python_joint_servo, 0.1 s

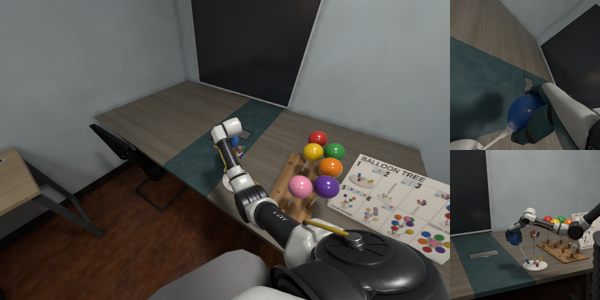R joints 40 5 70 -9 -68 1, 650 -327 197, 6 -23 -97, 99 -10 8, 74, tips 14 3 125, 22 91 127, 4 93 126, -13 93 122, -28 93 107. Torso joints 394. Base. Camera 74 -38 750, 66 -30 -69, -42 -91 0
arm.servo_j([0.691, 0.093, 1.227, -0.166, -1.184, 0.011])
arm.gripper.move(0.074)
arm.move_thumb(0.014, 0.003, 0.125)
arm.move_index(0.022, 0.091, 0.127)
arm.move_middle(0.004, 0.093, 0.126)
arm.move_ring(-0.013, 0.093, 0.122)
arm.move_little(-0.028, 0.093, 0.107)
torso.move(0.394)
base.move(0.000, 0.000, 0.000)

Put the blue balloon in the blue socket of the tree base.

arm.servo_j([0.686, 0.092, 1.229, -0.167, -1.177, 0.014])
arm.gripper.move(0.075)
arm.move_thumb(0.014, 0.000, 0.125)
arm.move_index(0.022, 0.095, 0.127)
arm.move_middle(0.004, 0.096, 0.126)
arm.move_ring(-0.013, 0.095, 0.122)
arm.move_little(-0.028, 0.094, 0.107)
